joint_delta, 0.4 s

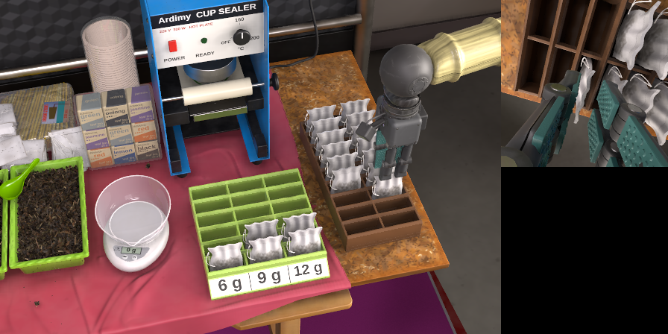R joints 132 75 54 129 100 88 8, 531 -381 120, 1 0 -100, 68 -73 0, 20. Torso joints 422. Base. Camera 235 639 1274, 34 -58 -74, -88 -48 -2

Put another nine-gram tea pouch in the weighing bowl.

R498502496501495501499500 B500500500
